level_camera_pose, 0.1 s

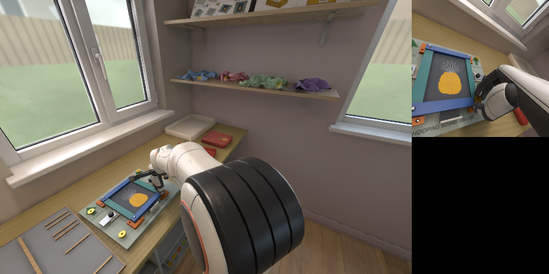R -220 588 544, 0 100 -1, -46 1 89, 16, tips 20 48 176, 34 86 177, 9 84 177, -14 61 80, -31 59 73. Base. Camera 1452, 0 49 87, 100 0 0
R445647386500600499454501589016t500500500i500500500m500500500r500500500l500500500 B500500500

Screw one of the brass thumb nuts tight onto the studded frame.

R445646386500600500467500595001t503516496i498492498m499493498l501500501
